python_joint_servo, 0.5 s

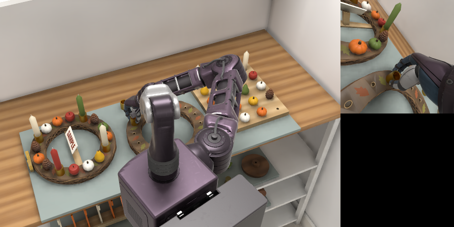R joints 92 54 -118 106 -135 44 -110, 530 -206 934, 0 0 -100, 99 12 0, 22, tips 12 21 105, 20 55 105, 5 56 105, -8 36 47, -18 35 43. Torso joints 722. Base. Camera -422 320 2074, 56 -41 -72, -60 -80 -1
arm.servo_j([1.610, 0.951, -2.059, 1.856, -2.362, 0.770, -1.920])
arm.gripper.move(0.022)
arm.move_thumb(0.012, 0.021, 0.105)
arm.move_index(0.020, 0.055, 0.105)
arm.move_middle(0.005, 0.056, 0.105)
arm.move_ring(-0.008, 0.036, 0.047)
arm.move_little(-0.018, 0.035, 0.043)
torso.move(0.722)
base.move(0.000, 0.000, 0.000)

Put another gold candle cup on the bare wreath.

arm.servo_j([1.612, 0.952, -2.059, 1.859, -2.361, 0.772, -1.920])
arm.gripper.move(0.029)
arm.move_thumb(0.012, 0.017, 0.105)
arm.move_index(0.020, 0.058, 0.106)
arm.move_middle(0.005, 0.060, 0.105)
arm.move_ring(-0.009, 0.035, 0.047)
arm.move_little(-0.018, 0.034, 0.044)
